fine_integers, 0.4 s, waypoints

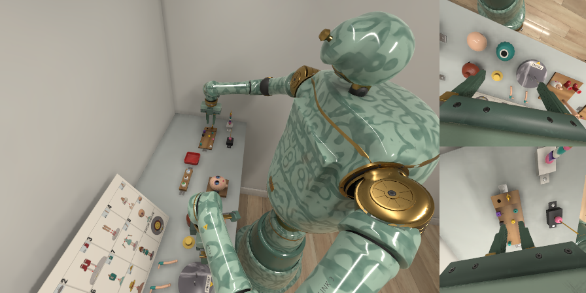R 384 -517 956, 0 1 -100, -99 15 1, 25. L 371 178 1006, -1 0 -100, 0 100 0, 110. Base. Camera 359 430 1675, -3 -72 -70, -100 -1 5
38414,-51662,95558,-20459,23765,216,2470,37126,17776,100588,-5,-31336,-71,11000,0,0,0

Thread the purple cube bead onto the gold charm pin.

42128,-53314,90780,-20485,23797,43,2470,37144,17779,100570,-3,-31328,-65,11000,9,0,-1
